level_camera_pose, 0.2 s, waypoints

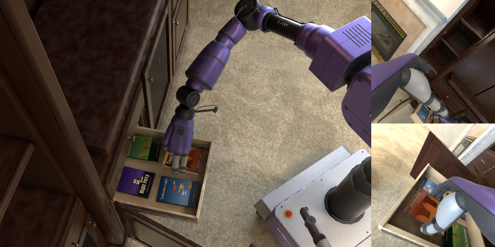R 16 1798 880, -1 100 -1, -26 -1 -97, 130, tips 26 3 218, 41 158 219, 11 159 219, -18 74 98, -39 73 89. L 308 1215 341, -55 17 82, 82 -4 56, 168, tips 26 18 216, 37 -182 218, 7 -183 219, -22 -184 213, -49 -181 180. Camera 1872, 1 86 51, 100 -1 0
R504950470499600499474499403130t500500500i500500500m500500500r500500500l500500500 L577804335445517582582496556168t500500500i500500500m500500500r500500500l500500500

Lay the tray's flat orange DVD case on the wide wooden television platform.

R504931471497599488475487404115t501517501i499492501m500493500r499502499l501499500
